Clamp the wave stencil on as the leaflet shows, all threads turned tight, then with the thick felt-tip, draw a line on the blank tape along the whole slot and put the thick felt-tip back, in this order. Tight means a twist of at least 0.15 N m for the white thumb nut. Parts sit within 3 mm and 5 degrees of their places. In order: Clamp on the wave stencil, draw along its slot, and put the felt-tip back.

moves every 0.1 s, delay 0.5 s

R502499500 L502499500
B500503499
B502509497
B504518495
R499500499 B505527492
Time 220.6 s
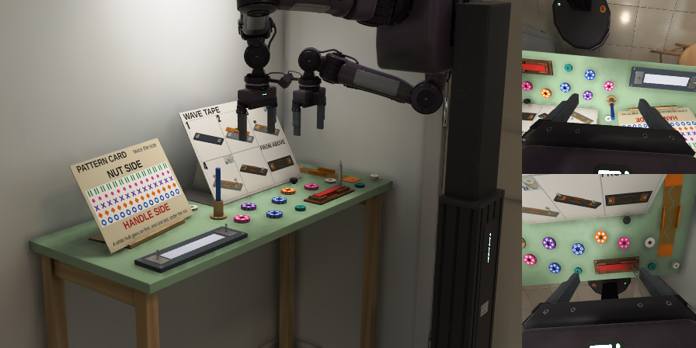C515 R537632850500600500563500578110e622601829 L499620779500600500437500422110e499522711

B506535489
B508541488
B509546486
B510550485
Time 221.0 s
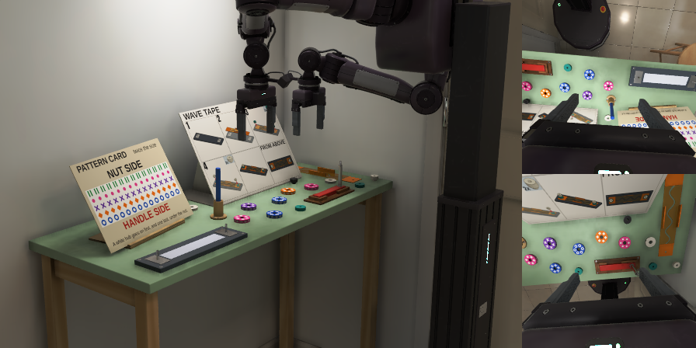C515 R536632848500600500563500577110e620601826 L496619778500600500437500423110e496522710

B510552484
B511553484
B511553484
B510551484
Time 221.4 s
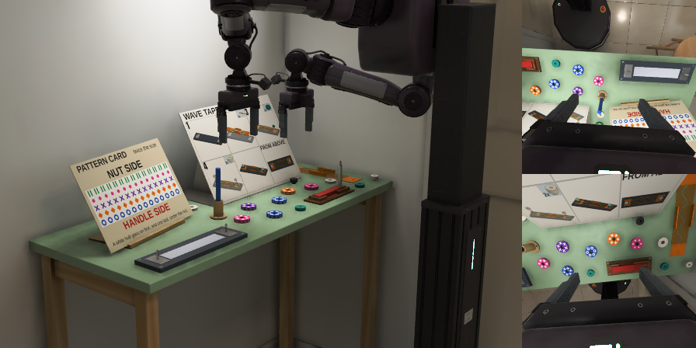C515 R524632839500600500566500575110e608601814 L482620770500600500434500425110e480522703

B509547485
B508543487
B507537489
B505529491
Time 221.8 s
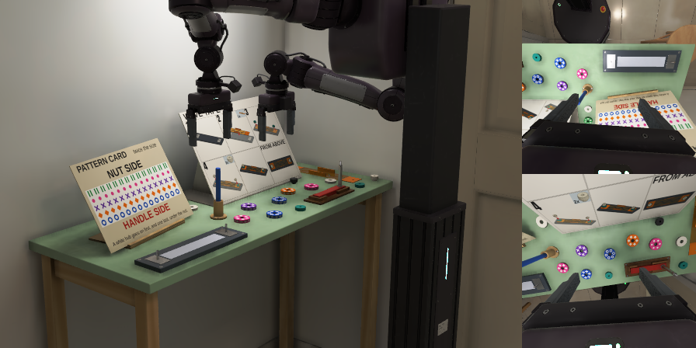C515 R508632829500600500570500571110e591601799 L463620762500600500430500429110e457522695

B504520494
B502512496
hold
hold
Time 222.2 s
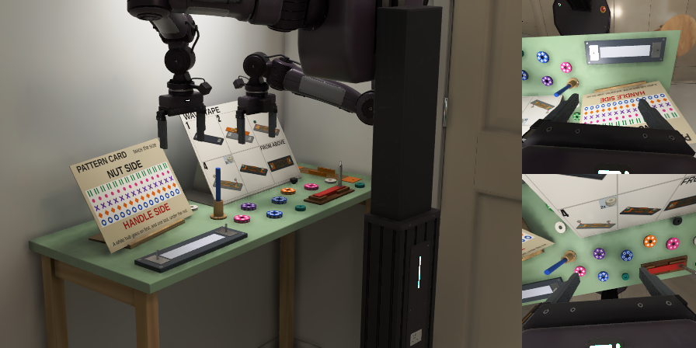C515 R495632820500600500573500568110e577601788 L447620755501600500427501432110e439522689

hold
hold
hold
hold
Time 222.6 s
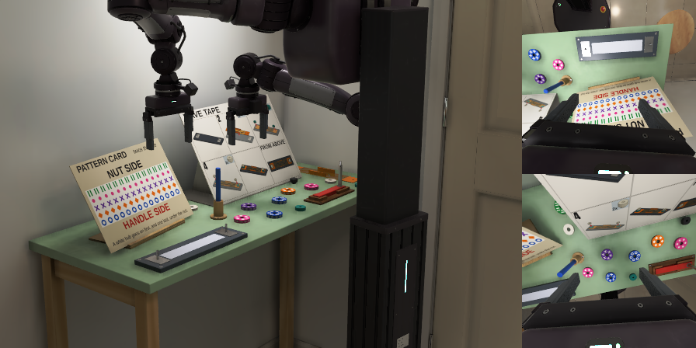C515 R492632818500600500574500567110e573601784 L442620754501600500426500433110e433521687

hold
hold
hold
R502499500 L502499500
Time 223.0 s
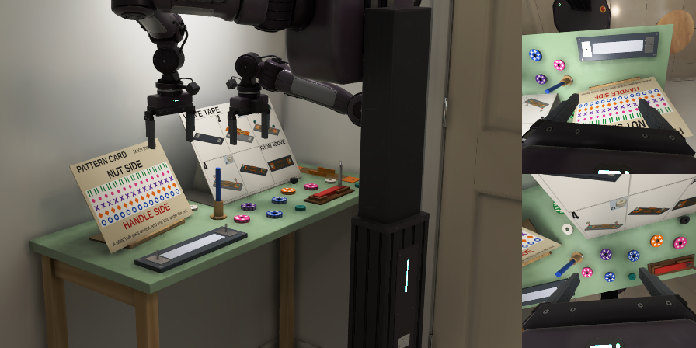C515 R492632818500600500574500567110e573601784 L443620754500600500426500433110e433522687

R498498502501500501500
R493495505504499503500
R487491509507497505500
R480486512510496507500
